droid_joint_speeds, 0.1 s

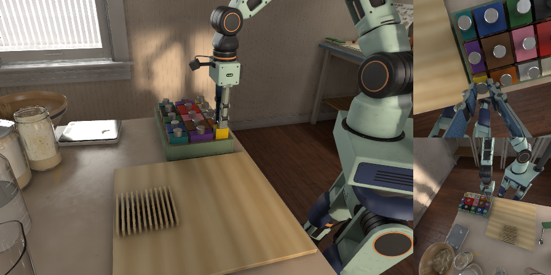R joints 55 36 67 119 -42 54 5, 439 -5 105, 0 0 -100, 51 -86 0, 25. Torso joints 426. Base. Camera 291 762 480, 21 -85 -49, -97 -25 2

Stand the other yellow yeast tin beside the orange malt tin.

[-0.07, 0.03, -0.08, 0.05, -0.06, -0.08, 0.06, 0.99, 0.000, 0.000, 0.000, 0.00]
